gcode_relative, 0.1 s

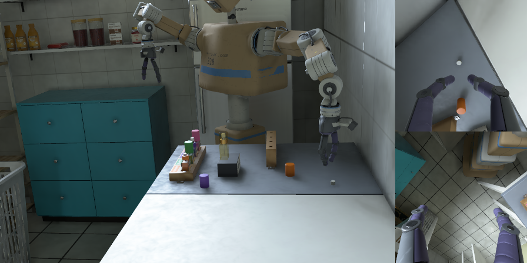R 308 -268 271, 0 0 -100, 0 100 0, 126, tips 0 -74 146, 0 74 147. L 239 719 85, 0 -2 -100, 97 23 0, 24, tips 0 21 146, 0 -20 147. Base. Camera 1321 1584 581, -54 -80 -27, -81 58 -7

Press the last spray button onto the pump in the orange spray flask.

T2 G91 G1 X-1.8 Y2.9 Z-11.9 A0.2 B0.0 C1.8 S24.9
